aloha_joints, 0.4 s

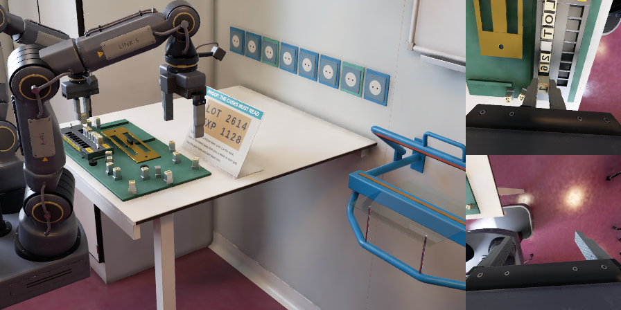R joints 27 -7 10 71 -19 109 -24, 294 -421 338, 0 0 -100, 0 -100 0, 110. L joints 5 9 -13 102 -19 64 -99, 392 366 92, 0 0 -100, -100 0 0, 17. Torso joints 510. Base. Camera -364 -1476 818, 55 73 -41, 80 -60 1
[0.082, 0.160, -0.222, 1.786, -0.333, 1.113, -1.736, 0.16, 0.468, -0.121, 0.170, 1.243, -0.330, 1.896, -0.424, 1.00, 0.510, 0.000, 0.000, 0.000]

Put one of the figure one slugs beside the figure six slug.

[0.105, 0.199, -0.232, 1.828, -0.334, 1.024, -1.739, 0.09, 0.468, -0.121, 0.170, 1.243, -0.331, 1.895, -0.424, 1.00, 0.510, 0.000, 0.000, 0.000]
